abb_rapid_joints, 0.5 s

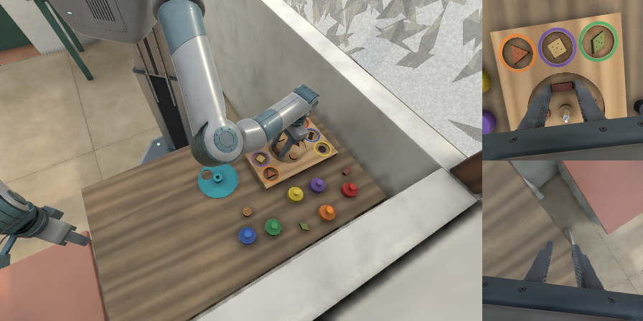R joints 76 0 -100 62 -99 75 -113, 656 73 100, 0 0 -100, -5 -100 0, 38. L joints 61 23 126 114 121 91 -16, 163 597 37, 12 -13 -98, -74 -67 0, 47. Torso joints 892. Base. Camera 681 547 804, -49 -9 -87, -23 97 3
T_ROB_R: MoveAbsJ [75.5,0.0,-99.6,62.3,-98.9,74.8,-112.5], vmax, fine, tool0;
T_ROB_R: g_MoveTo 38.2;
T_ROB_L: MoveAbsJ [60.9,23.2,126.3,113.9,121.4,91.1,-15.8], vmax, fine, tool0;
T_ROB_L: g_MoveTo 46.7;
Set_torso [891.8];
Set_base [0.0,0.0,0.0];

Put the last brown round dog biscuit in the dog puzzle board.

T_ROB_R: MoveAbsJ [75.5,0.1,-99.6,62.2,-98.9,74.8,-112.6], vmax, fine, tool0;
T_ROB_L: MoveAbsJ [66.6,20.0,120.6,119.7,118.3,91.3,-13.6], vmax, fine, tool0;
